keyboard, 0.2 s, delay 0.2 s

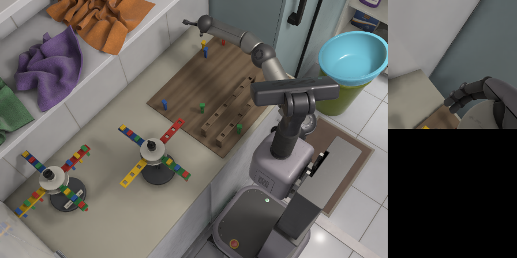R -9 1355 1231, -23 97 10, 41 0 91, 32, tips 13 17 105, 20 62 105, 6 62 106, -8 34 55. Base. Camera 2282, -3 88 47, 100 4 0

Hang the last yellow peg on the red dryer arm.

> f2 w1
